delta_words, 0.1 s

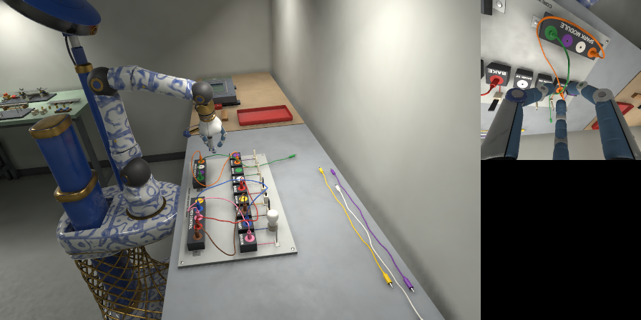R -141 527 985, 2 96 29, 3 -29 96, 25, tips 0 -20 146, 18 10 146, -18 11 146. Base. Camera 702, -4 52 85, 100 7 0

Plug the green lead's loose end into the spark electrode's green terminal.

R right 37 up 8 away 15 tipaway 9 cw 20 tipleft 6t500500500i500500500m500500500 B500500500
